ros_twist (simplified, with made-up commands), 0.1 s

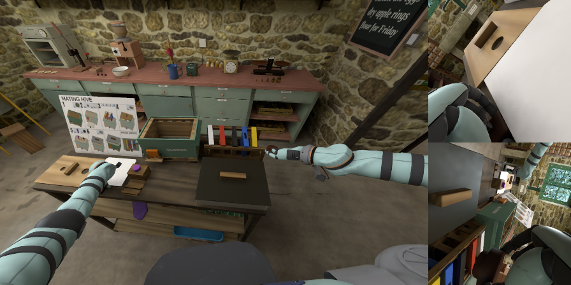R 435 -298 1131, 82 -6 -58, 7 100 1, 23, tips 13 21 104, 13 76 106, 5 38 53. L 500 516 870, -6 2 -100, -21 -98 -1, 19, tips 14 -17 90, 14 -61 91, 5 -37 62. Base. Head -6 45. Camera 75 -9 1567, 70 -8 -71, -11 -99 0

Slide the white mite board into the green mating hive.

right_twist: {linear: {x: 0.000, y: 0.000, z: 0.000}, angular: {x: 0.00, y: 0.00, z: 0.00}}
right_gripper: {position: 0.008}
right_thumb: {thumb_x: 0.000, thumb_y: 0.000, thumb_z: 0.000}
right_index: {index_x: 0.000, index_y: 0.000, index_z: 0.000}
right_middle: {middle_x: 0.000, middle_y: 0.000, middle_z: 0.000}
left_twist: {linear: {x: 0.000, y: 0.000, z: 0.000}, angular: {x: 0.00, y: 0.00, z: 0.00}}
left_gripper: {position: 0.016}
left_thumb: {thumb_x: 0.000, thumb_y: 0.000, thumb_z: 0.000}
left_index: {index_x: 0.002, index_y: 0.011, index_z: 0.000}
left_middle: {middle_x: 0.000, middle_y: 0.000, middle_z: 0.000}
cmd_vel: {linear: {x: 0.000, y: 0.000}, angular: {z: 0.00}}
head: {pan: 0.00, tilt: 0.00}
